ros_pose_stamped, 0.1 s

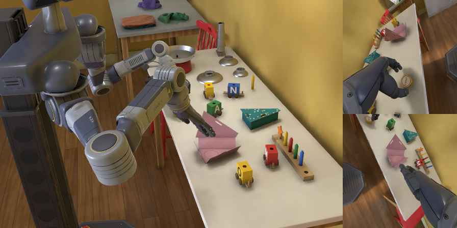R 382 -173 186, -24 -20 -95, 72 62 -31, 29, tips 56 104 75, 27 144 97, 5 151 106, -17 145 97, -40 123 85. L 388 301 56, 0 0 -100, -59 81 0, 60, tips 15 -10 125, 24 -85 126, 7 -85 125, -10 -40 66, -21 -39 60. Base. Camera 354 -1183 876, 0 86 -50, 100 -4 -6
right_pose: {position: {x: 0.3820, y: -0.1729, z: 0.1861}, orientation: {x: -0.410, y: -0.898, z: 0.142, w: 0.067}}
right_gripper: {position: 0.0285}
right_thumb: {thumb_x: 0.0558, thumb_y: 0.1037, thumb_z: 0.0747}
right_index: {index_x: 0.0265, index_y: 0.1437, index_z: 0.0968}
right_middle: {middle_x: 0.0045, middle_y: 0.1507, middle_z: 0.1056}
right_ring: {ring_x: -0.0174, ring_y: 0.1446, ring_z: 0.0973}
right_little: {little_x: -0.0398, little_y: 0.1225, little_z: 0.0852}
left_pose: {position: {x: 0.3884, y: 0.3014, z: 0.0563}, orientation: {x: -0.308, y: 0.952, z: 0.000, w: 0.000}}
left_gripper: {position: 0.0598}
left_thumb: {thumb_x: 0.0150, thumb_y: -0.0098, thumb_z: 0.1248}
left_index: {index_x: 0.0236, index_y: -0.0849, index_z: 0.1257}
left_middle: {middle_x: 0.0065, middle_y: -0.0845, middle_z: 0.1253}
left_ring: {ring_x: -0.0098, ring_y: -0.0401, ring_z: 0.0664}
left_little: {little_x: -0.0214, little_y: -0.0393, little_z: 0.0596}
base: {forward: 0.0000, left: 0.0000, turn_left: 0.000}

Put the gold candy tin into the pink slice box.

right_thumb: {thumb_x: 0.0556, thumb_y: 0.1035, thumb_z: 0.0752}
right_index: {index_x: 0.0265, index_y: 0.1429, index_z: 0.0970}
right_middle: {middle_x: 0.0045, middle_y: 0.1532, middle_z: 0.1019}
right_ring: {ring_x: -0.0173, ring_y: 0.1446, ring_z: 0.0973}
right_little: {little_x: -0.0397, little_y: 0.1225, little_z: 0.0852}
left_pose: {position: {x: 0.3883, y: 0.3013, z: 0.0539}, orientation: {x: -0.308, y: 0.951, z: 0.000, w: 0.000}}
left_thumb: {thumb_x: 0.0152, thumb_y: -0.0096, thumb_z: 0.1248}
left_index: {index_x: 0.0237, index_y: -0.0847, index_z: 0.1257}
left_middle: {middle_x: 0.0065, middle_y: -0.0848, middle_z: 0.1259}
left_ring: {ring_x: -0.0098, ring_y: -0.0401, ring_z: 0.0665}
left_little: {little_x: -0.0212, little_y: -0.0394, little_z: 0.0596}
